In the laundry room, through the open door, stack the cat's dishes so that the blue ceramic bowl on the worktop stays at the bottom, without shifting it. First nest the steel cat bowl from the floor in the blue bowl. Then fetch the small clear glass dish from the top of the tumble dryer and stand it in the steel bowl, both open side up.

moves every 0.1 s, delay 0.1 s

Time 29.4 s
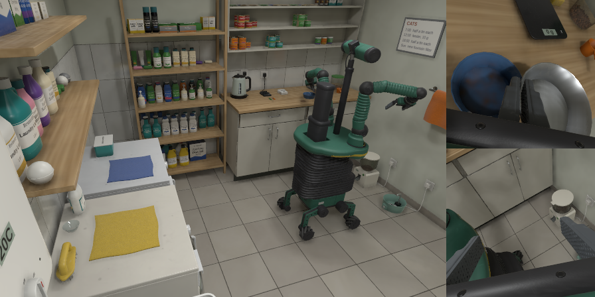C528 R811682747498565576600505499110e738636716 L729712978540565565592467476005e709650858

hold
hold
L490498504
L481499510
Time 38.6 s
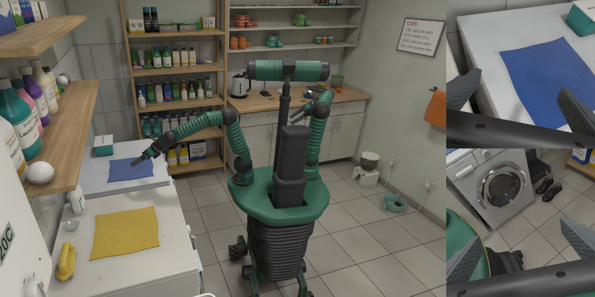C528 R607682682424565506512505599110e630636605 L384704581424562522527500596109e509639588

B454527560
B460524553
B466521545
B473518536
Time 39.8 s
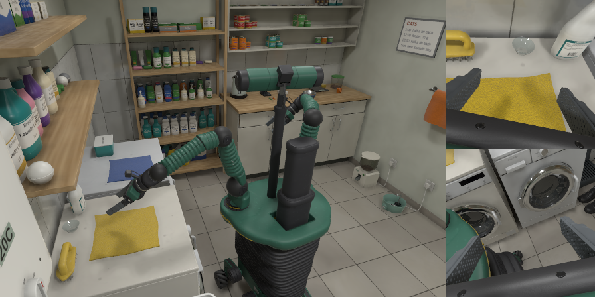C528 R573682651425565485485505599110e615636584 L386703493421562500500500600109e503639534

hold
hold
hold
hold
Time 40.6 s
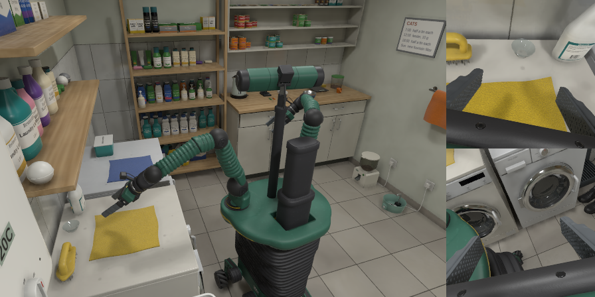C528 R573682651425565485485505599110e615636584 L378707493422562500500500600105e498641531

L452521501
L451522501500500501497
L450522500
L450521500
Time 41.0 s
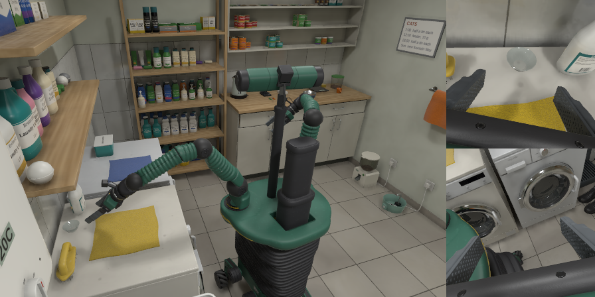C528 R572682651425565485485505599110e615636584 L358717493422563501501499600098e481650526

L454519500
L460517500499499502497
L471512500
L482506501
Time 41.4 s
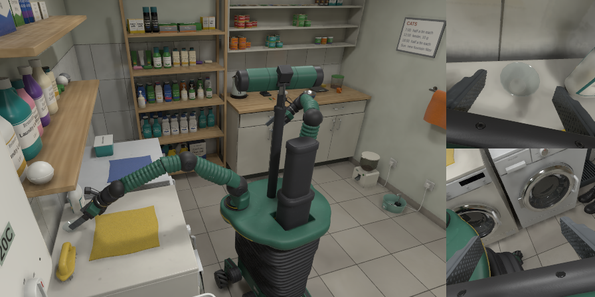C528 R572682651425565485485505599110e615636584 L339726494422562500500500600095e464666525

L493501500500500501500
L499498500
hold
hold
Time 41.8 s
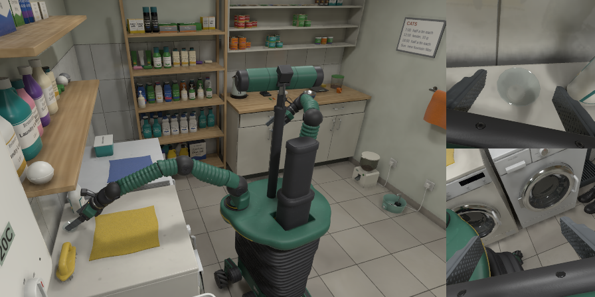C528 R572682651425565485485505599110e615636584 L336727494422562500500500600095e460671525

L496504500
L491510500
L487514500
L487514499
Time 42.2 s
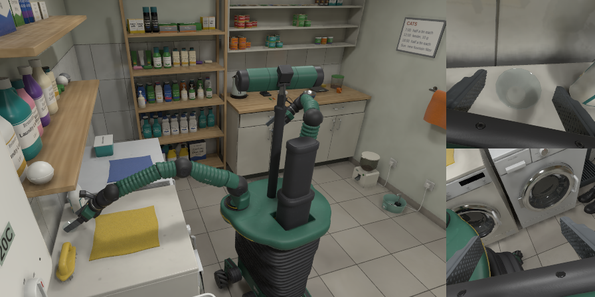C528 R573682651425565485485505599110e615636584 L333730494422562500500500600095e458674524

L490511500
L494506500
hold
hold
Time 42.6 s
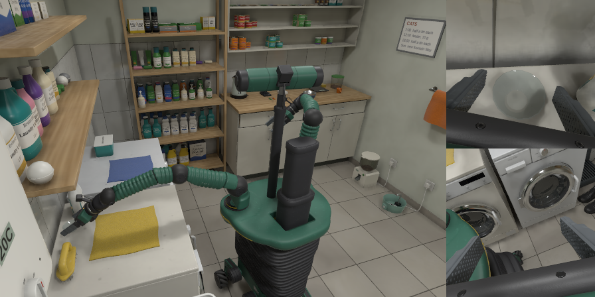C528 R572682651425565485485505599110e615636584 L329735494422562500500500600095e454682524

hold
L501498500500500501461
hold
hold
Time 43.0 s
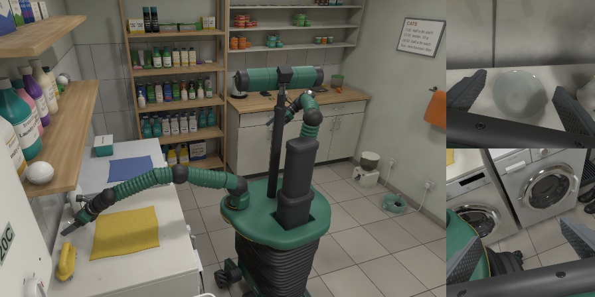C528 R572682651425565485485505599110e615636584 L329735494421561500500500600089e454682524

hold
hold
hold
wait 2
L504490500
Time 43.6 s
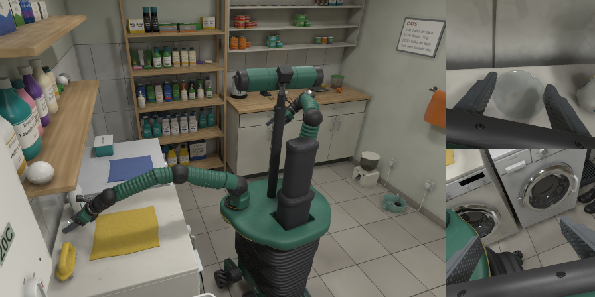C528 R572682651425565485485505599110e615636584 L329735494421561500500500600067e454682523

L508481500
L514471500
L520466501500502499500
L528464503500504499500
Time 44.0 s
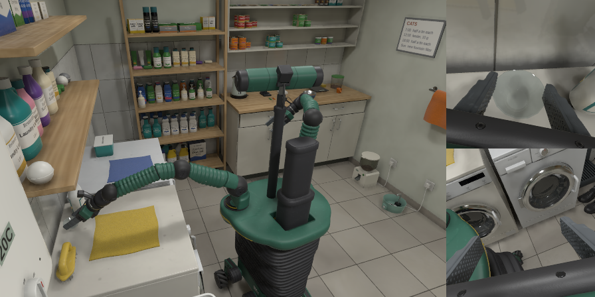C528 R572682651425565485485505599110e615636584 L332727494421561500501500600066e457676524

L535466504500505500500
L540469505500506500500
L543472505500507499500
L542477506500508499500
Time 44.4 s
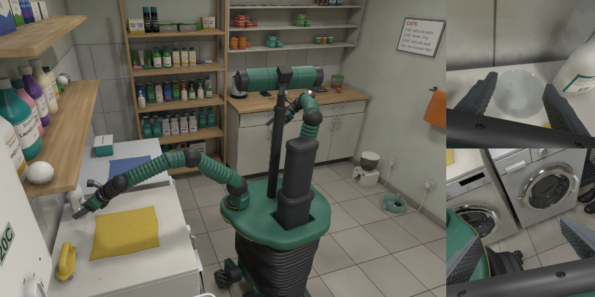C528 R572682651425565485485505599110e615636584 L347714495421561506508501600066e469661525

L539483505500507499500
L530489504501506499500
L520493503
L510497502500502499500
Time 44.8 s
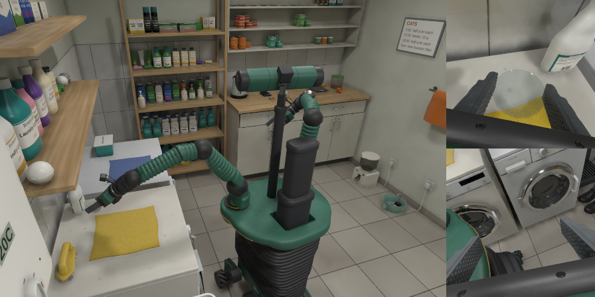C528 R573682651425565485485505599110e615636584 L361708497422562513516500599066e481651525

hold
hold
hold
hold
B500497500
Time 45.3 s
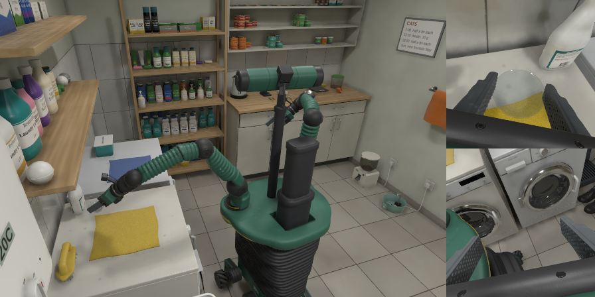C528 R572682651425565485485505599110e615636584 L362708498423562513517500598066e483650525

B500490499
B500479497
B500467495
L506493502500500501500 B500457493
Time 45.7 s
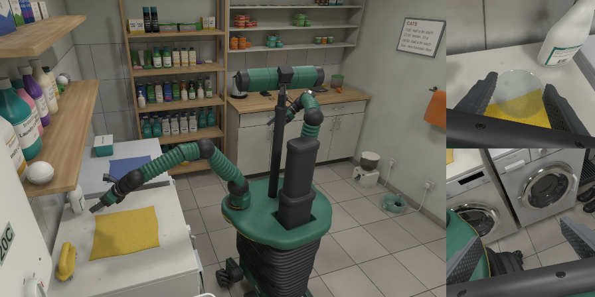C528 R575681652426565486485505599110e619636586 L365709500423563514518500598066e487650528

L506493502 B499448492
L504495501 B499442492
B499438491
B499436490
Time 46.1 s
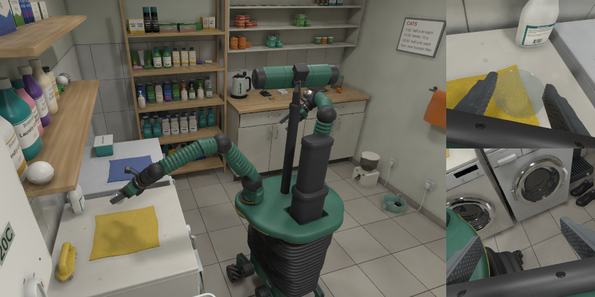C528 R599682663425565487488505599110e639636595 L385708515423562516520500598066e507649539

B500435490
B500436491
B499440491
B499445492
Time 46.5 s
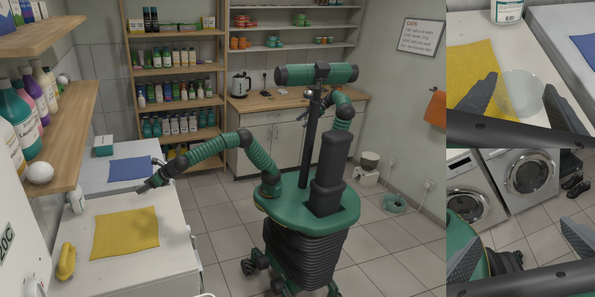C528 R627682675425565490490505599110e666636605 L409708533424562518523500597066e531650553

B500453493
B500462494
B500472496
B500483498
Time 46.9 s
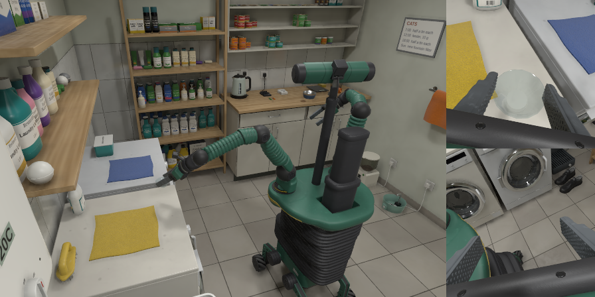C528 R650682683424565491493505600110e686636612 L428707546424562519525500597066e549650563

B500494498
B503500496
B508502491
B513501484
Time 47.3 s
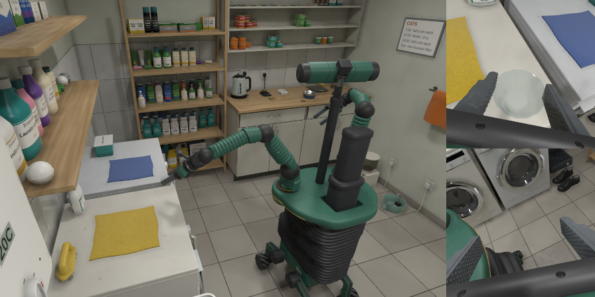C528 R654682684424565492494505600110e690636613 L431708549424562520526500597066e552650566

B517501478
B522501472
B527501466
B531501461
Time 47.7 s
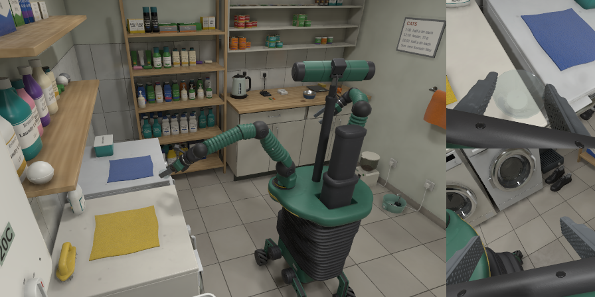C528 R656682690424565497500505600110e688636617 L425708570426562525532500595066e548650579

B535502456
B539502450
B544501445
B547501440
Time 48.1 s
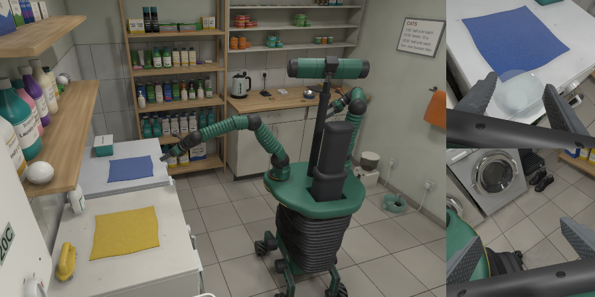C528 R664681701424565507513505599110e686636625 L419708613430562535545500590066e542650606

B550501436
B554501433
B557501429
B559500425
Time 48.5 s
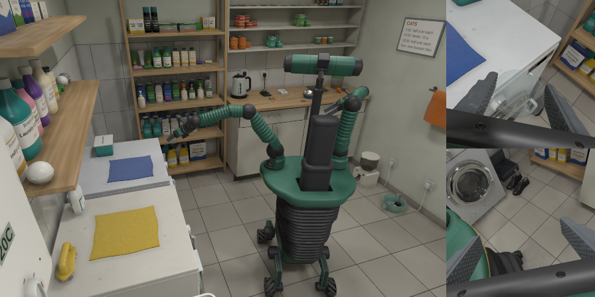C528 R677681716427565522532505595110e684636637 L420708676438562548561500579066e539650646

B561500423
B563500421
B564500418
B565500416
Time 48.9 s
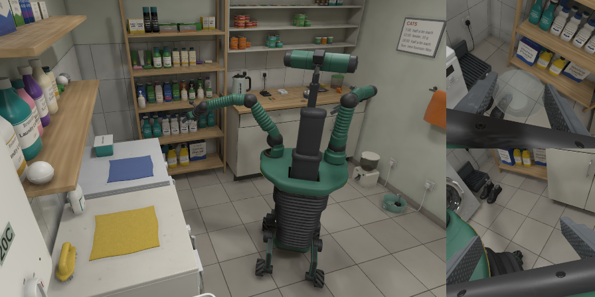C528 R697682731434565538553505585110e686636652 L437708751451562561578500563066e547650694

B566500416
B567500416
B567500415
B567500415
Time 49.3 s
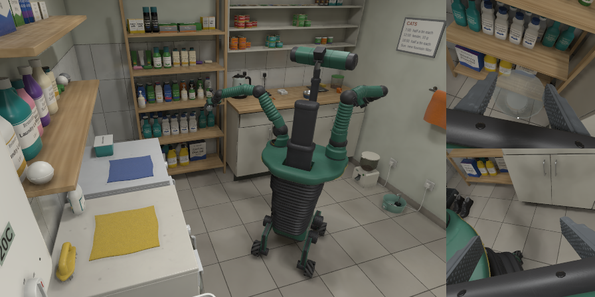C528 R722682740446565553573505568110e691636667 L476708826468562571591500541066e567650742

B567500416
B566500417
B564500419
B562500421
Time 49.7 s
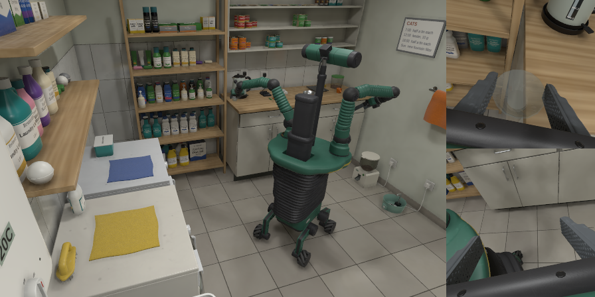C528 R749682743461565565588505547110e700636680 L533708889487562577599500517066e600650785

B560500424
B558500427
B555501430
B552501433
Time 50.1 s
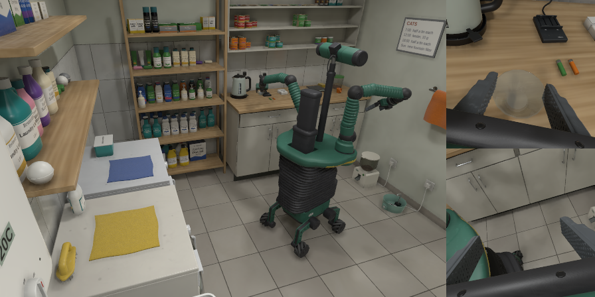C528 R773682740477565573597505526110e711636690 L597708932505562578600500493066e638650815

B550501437
B546501442
B542501447
B538501451
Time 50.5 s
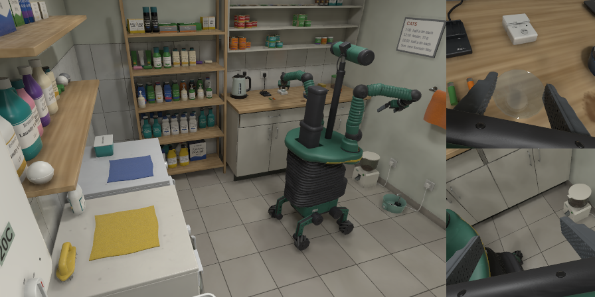C528 R792682733492565576600505507110e721636696 L656708955520562576597500474066e674650832

B534501456
B530501462
B526501468
B521501474
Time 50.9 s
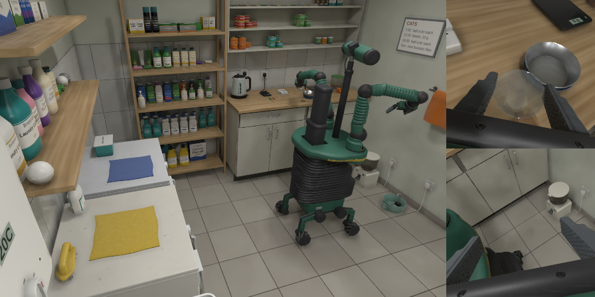C528 R804682725502565576600505493110e729636698 L700708964530562572592500461066e700650840

B516501480
B511501486
B506501492
hold
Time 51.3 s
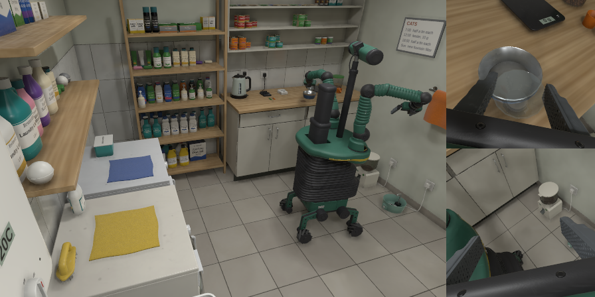C528 R810682722507565576599505487110e733636700 L721708966535562570590500456066e714650843

hold
hold
hold
hold
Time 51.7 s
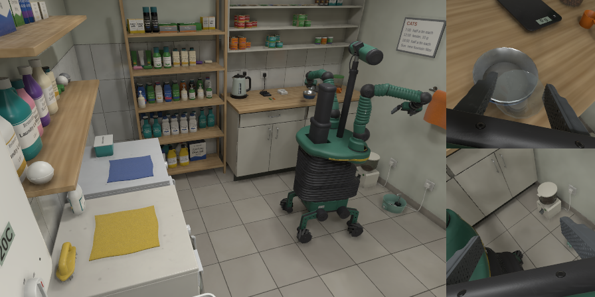C528 R810682721507565576599505486110e733636700 L723708967535562570589500455066e715650844

L499503511
L499509524
L500515533
L502519535
